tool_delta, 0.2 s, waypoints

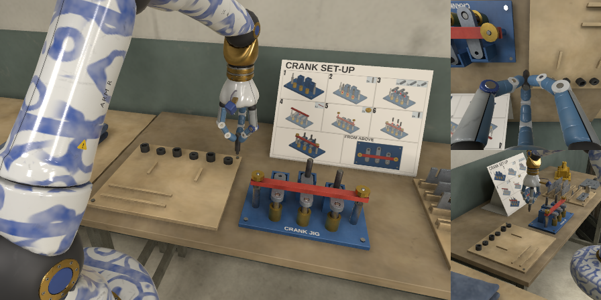R 32 385 660, 0 100 0, -72 0 69, 8, tips 0 -12 146, 11 6 145, -11 6 145. Base. Camera 537, 0 54 84, 100 0 0

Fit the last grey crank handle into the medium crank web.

R489442501501501501492t500511494i486492492m515492491 B500500500
